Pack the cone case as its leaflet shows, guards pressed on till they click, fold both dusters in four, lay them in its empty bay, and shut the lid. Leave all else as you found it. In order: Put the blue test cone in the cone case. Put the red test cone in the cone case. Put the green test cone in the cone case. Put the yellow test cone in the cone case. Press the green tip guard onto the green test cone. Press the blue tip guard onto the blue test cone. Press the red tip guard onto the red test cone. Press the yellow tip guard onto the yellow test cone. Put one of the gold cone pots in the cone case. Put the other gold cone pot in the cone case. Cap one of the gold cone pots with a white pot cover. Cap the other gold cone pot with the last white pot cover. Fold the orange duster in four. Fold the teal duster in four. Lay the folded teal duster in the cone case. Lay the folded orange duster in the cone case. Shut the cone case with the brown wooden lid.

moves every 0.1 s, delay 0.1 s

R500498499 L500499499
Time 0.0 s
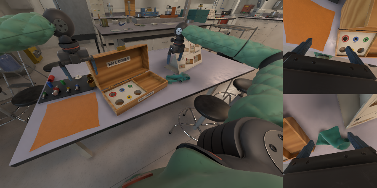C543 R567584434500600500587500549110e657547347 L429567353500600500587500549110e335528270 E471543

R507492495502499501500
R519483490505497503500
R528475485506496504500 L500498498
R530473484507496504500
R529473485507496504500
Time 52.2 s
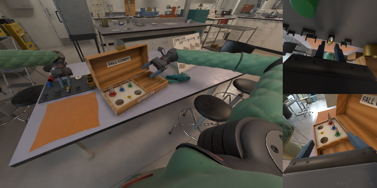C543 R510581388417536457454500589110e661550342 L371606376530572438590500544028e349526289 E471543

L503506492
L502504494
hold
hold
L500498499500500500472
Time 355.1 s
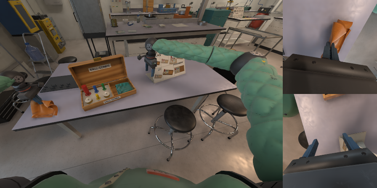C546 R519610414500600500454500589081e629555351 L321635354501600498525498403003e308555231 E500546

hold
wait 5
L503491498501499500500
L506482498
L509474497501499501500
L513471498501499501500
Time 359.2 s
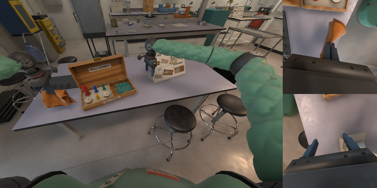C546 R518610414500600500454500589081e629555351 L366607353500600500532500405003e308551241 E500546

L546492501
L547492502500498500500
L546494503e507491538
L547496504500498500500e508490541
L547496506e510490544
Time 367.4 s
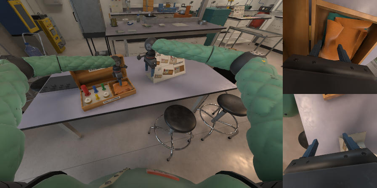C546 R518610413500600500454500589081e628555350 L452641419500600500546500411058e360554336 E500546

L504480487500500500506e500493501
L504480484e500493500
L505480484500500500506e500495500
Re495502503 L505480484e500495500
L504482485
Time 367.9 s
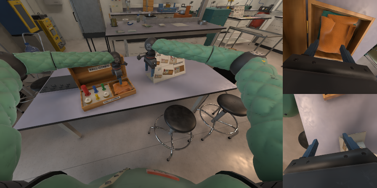C546 R518610413500600500454500589081e628555350 L454632413500600500546500411070e357549334 E500546

L503488490
hold
hold
L500499499
L500497499500499500500
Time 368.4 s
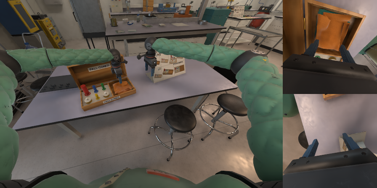C546 R518609413500600500454500589081e628554350 L454627410500600500546500411070e356546333 E500546

L498491499500495500500
L495483499500491500503
L492475499500487500500
L490469500500484500505
L488467500500482501500e497488497
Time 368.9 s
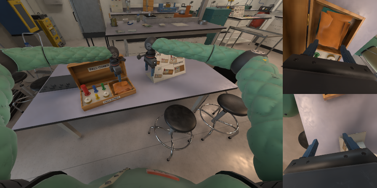C546 R518609413500600500454500589081e628554350 L452620410501600500558500418075e353543331 E500546

Re494506503 L488467500500481500500e499486498
L489467500500481500500
L489469500500482500503
L488467501500482500500
L487469501500482500500
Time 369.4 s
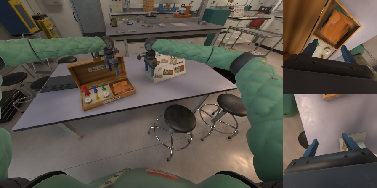C546 R518610413500600500454500589081e628555350 L445605411501600500581500442078e350537326 E500546

L487471502501481500500
L487474504502482501503e500489498
L486477506502482501500
L485480508503482500500
L484483509504483500500
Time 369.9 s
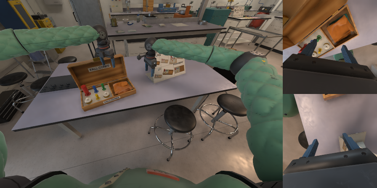C546 R518610413500600500454500589081e628555350 L438592413500600503596501472081e347531322 E500546

L483486510505483500500
L483487512505483500500
L482489513506482501503
L482490513506483501500e501496500
L481491513506483501500
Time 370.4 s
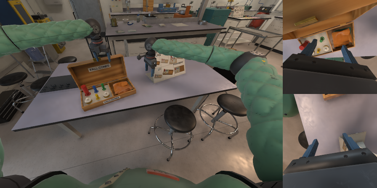C546 R518610413500600500454500589081e628555350 L428586420497599511600502503081e344529319 E500546

L480490514506482501500
L481491514506482500500
L481490514506483500500
L482491512506484501500
L484492511505486501500
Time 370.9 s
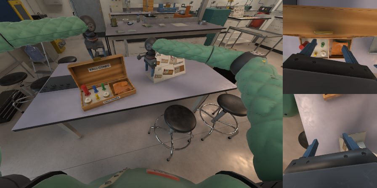C546 R518610413500600500454500589081e628555350 L418582427492598520594501533084e342528317 E500546

L488493508504489501500
L493495504502493500500
hold
hold
hold
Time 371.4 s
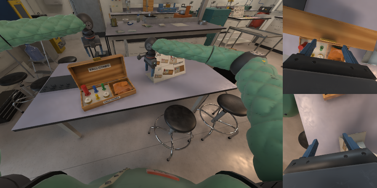C546 R518610413500600500454500589081e628555350 L413580430489597523589500546084e342528317 E500546

hold
hold
hold
L502498498
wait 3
L500504500500500501497e506501507
L498510500
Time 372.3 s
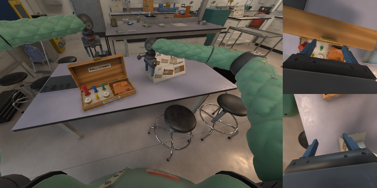C546 R518610413500600500454500589081e628555350 L413581430488597523589500546084e342528317 E500546

L497513501
L497513501501500500495
L498511501
L500509500500500500495
L500508501
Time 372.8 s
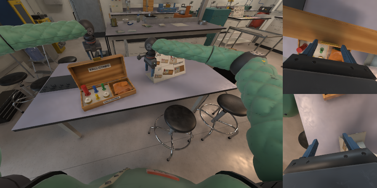C546 R518610413500600500454500589081e628555350 L412588431488597523589500546071e342530317 E500546

L500508501
L500505501
hold
hold
L501497498500500500495
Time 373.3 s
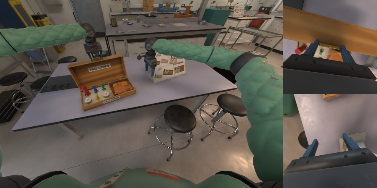C546 R518610413500600500454500589081e628555350 L411591432488597523589500546071e342532317 E500546

hold
L501498499500500500495
hold
L501498499501500500495
hold
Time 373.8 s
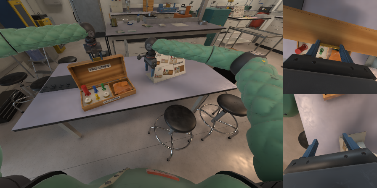C546 R518610413500600500454500589081e628555350 L411591432488597523589500546060e342532317 E500546

hold
hold
L504496494501500500495
L507495488502500501500
L511494481504500502500e499497498
L514494475505500502500
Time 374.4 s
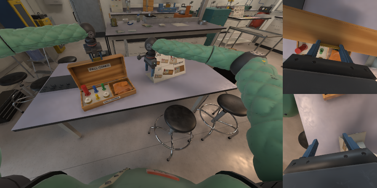C546 R518610413500600500454500589081e628555350 L413590428486595527589500546060e340531315 E500546

L516495470506500503500
L518497467506500503500
L519499465507501503500
L519502465507501503500e498500497
L518505466507500504500
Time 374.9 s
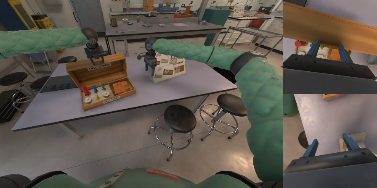C546 R518610413500600500454500589081e628555350 L421590413480590539589500546060e336530309 E500546

L518507467507500503500
L518510467507500503500
L517513468507500503500
L517515469507500503500e503507506
L516517471507500503500e505506508
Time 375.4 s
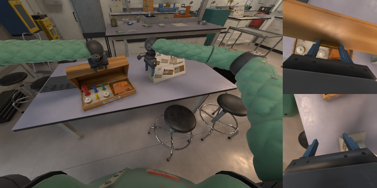C546 R518610413500600500454500589081e628555350 L430596397474583550589500546060e335532308 E500546

L515520472507501504500
L514522473507500503500
L512521477506500503500
L509516483505501502500
L505509491
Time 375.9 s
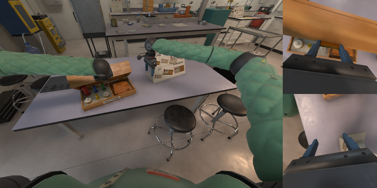C546 R518610413500600500454500589081e628555350 L436606385469574559589500546060e336537312 E500546

L503503496501500500500
L501499499
hold
L501499499
L503504496501500500500
L505511491503500501500e505506508
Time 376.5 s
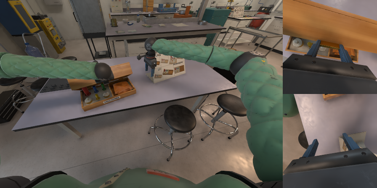C546 R518610413500600500454500589081e628555350 L436607384469574560589500546060e337538313 E500546

L507518487505500502500e509510512
L509524484506500503500e510514515
L509529484507500503500e513519517
L508530485507500504500
L507531487507500504500
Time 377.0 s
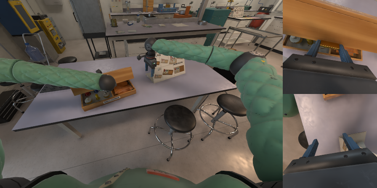C546 R518610414500600500454500589081e628555351 L440619378465566567589500546060e342544320 E500546

L506531489507500503500
L505529492506500503500e514521516
Re496505502 L503526494506500503500e514517514
L503522496505500503500
L502519497504500502500
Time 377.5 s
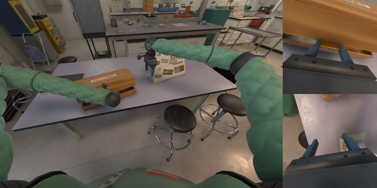C546 R518610413500600500454500589081e628556351 L442634373461555574589500546060e348555327 E500546

L501514498503500501500
L501511498502500501500
L501509499502500501500
L501507499e504505504
L501503499501500500500e503502503
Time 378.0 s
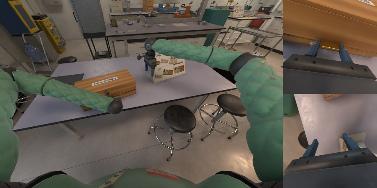C546 R518610413500600500454500589081e628556350 L442642372460550577589500546060e351560329 E500546

Le502500502
hold
hold
L501498500500500500528
hold
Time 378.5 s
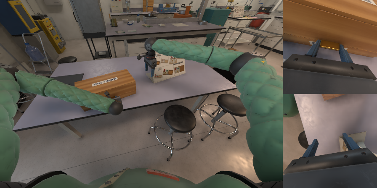C546 R518610413500600500454500589081e628556350 L442642372460550577589500546060e351560329 E500546

hold
hold
hold
hold
L503496495499500499504
L506492490495500498500
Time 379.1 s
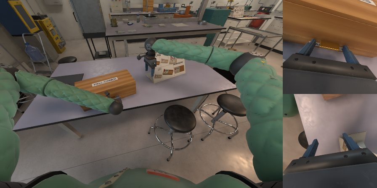C546 R518610413500600500454500589081e628556350 L442642373460550577589500546092e351560329 E500546

L510487484491500496506
L515483480488500494500e496490498
L517477482486500493503e496486498
Re495502503 L517469488486500493500e495479497
Re495502503 L516464494485500492500e495478496
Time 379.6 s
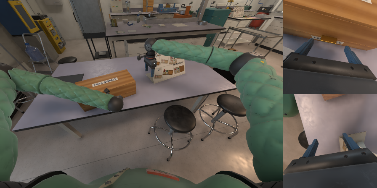C546 R518610413500600500454500589081e628556351 L449634365466567566589500546101e349554328 E500546

Re495499503 L517457498485500492500e496474496
L517457500485500493504e497477497
L517455501486500493500e499476498
L517455502486500493500e501477499
L518454502485500492500e503479500
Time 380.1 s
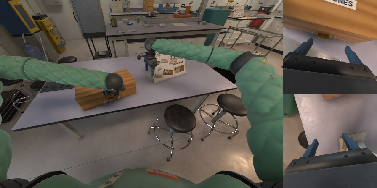C546 R518610413500600500454500589081e628555350 L457613364476586546589500546105e348540325 E500546

L518456501485500492504e504484501
L517454501486500492500e504483501
L515458501487500493500
L513464500489500495500
L510476500492500497500
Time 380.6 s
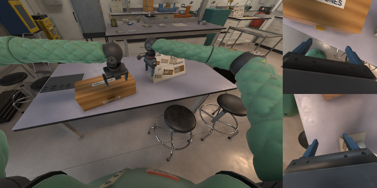C546 R518610413500600500454500589081e628555350 L465591366489597523589499546109e349532325 E500546

L505488500496500498500
hold
L500499498
hold
hold
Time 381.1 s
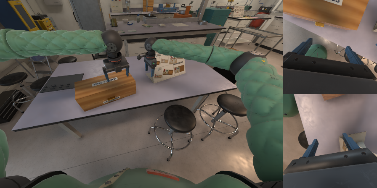C546 R518610413500600500454500589081e628555350 L467587366491598518589500546109e349531326 E500546

hold
L501500500
hold
L500499499
hold
hold
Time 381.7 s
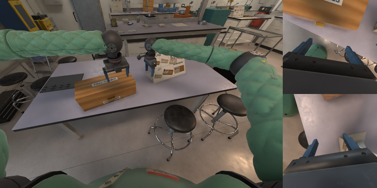C546 R518610413500600500454500589081e628555350 L466587366491598518589500546109e349531325 E500546

hold
hold
hold
hold
hold
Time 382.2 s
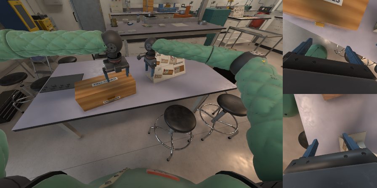C546 R518610413500600500454500589081e628555350 L466587366491598518589500546109e349531326 E500546

hold
hold
hold
hold
hold
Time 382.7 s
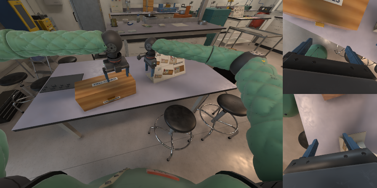C546 R518610413500600500454500589081e628555350 L466587366491598518589500546109e349531326 E500546

done
